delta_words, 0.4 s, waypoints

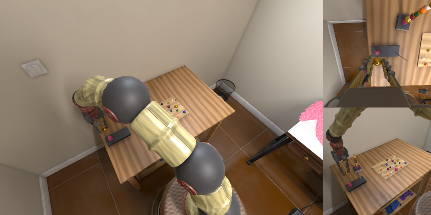R -347 785 413, 0 100 0, 84 0 54, 28. Base. Camera 977, 0 81 58, 100 -1 0

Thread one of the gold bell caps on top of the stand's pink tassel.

R right 1 down 31 close 9 B500500500
